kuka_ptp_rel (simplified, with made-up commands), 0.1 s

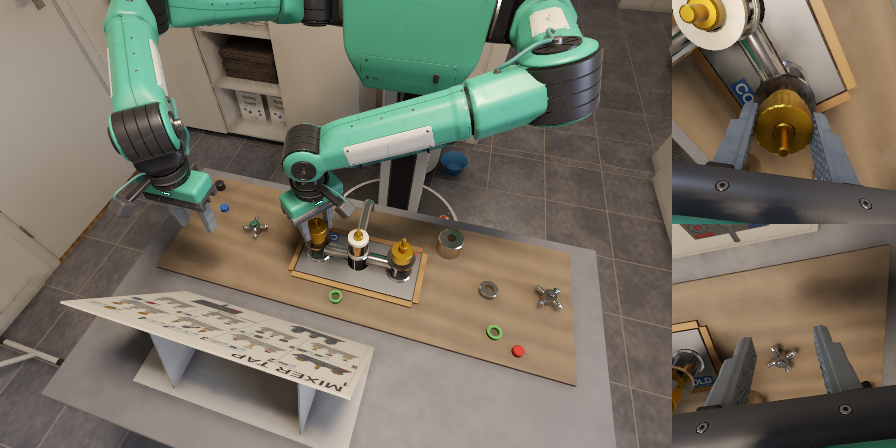R joints 108 40 -108 81 -76 86 38, 682 -284 190, 0 0 -100, 0 -100 0, 48. L joints 104 2 -110 81 -73 73 124, 583 -91 109, -1 0 -100, 78 -63 -1, 42. Torso joints 654. Base. Camera 993 107 730, -56 -21 -80, -30 95 -4

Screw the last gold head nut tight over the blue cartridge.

L: PTP_REL {A1 -0.21, A2 -0.15, A3 -0.12, A4 -0.10, A5 -0.15, A6 -0.17, A7 0.07}
L: GRIP(32.5)
